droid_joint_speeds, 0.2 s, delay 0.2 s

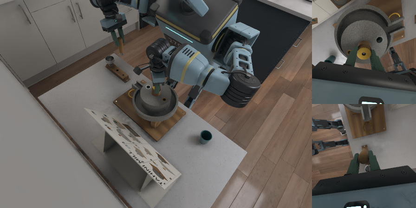R joints 132 57 -75 125 116 -92 -18, 384 -195 292, 0 26 -97, 100 0 0, 25. L joints 133 31 -91 114 105 -91 45, 423 93 222, 0 0 -100, -62 -78 0, 34. Torso joints 388. Base. Camera 835 445 864, -44 -37 -82, -69 73 4

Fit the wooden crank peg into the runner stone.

[0.01, 0.00, 0.01, -0.01, 0.01, -0.01, 0.00, 0.82, -0.08, -0.03, 0.10, -0.03, -0.01, -0.11, -2.17, 0.72, -0.005, 0.000, 0.000, 0.00]
